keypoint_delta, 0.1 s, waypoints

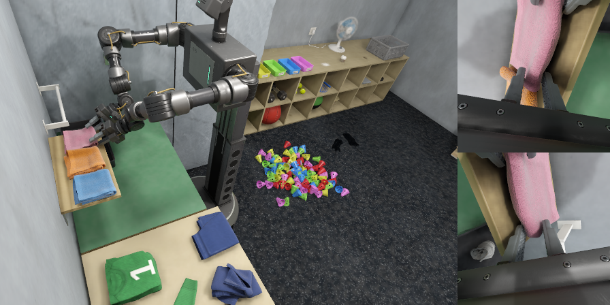R -520 965 1069, -69 50 -53, -44 -86 -24, 28. L -473 966 979, -82 50 -28, 44 86 24, 28. Base. Camera 2058, 10 69 72, 99 -15 0

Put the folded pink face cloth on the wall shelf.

R506499504501500499501500499 L507498504501504501498496499 B500500500
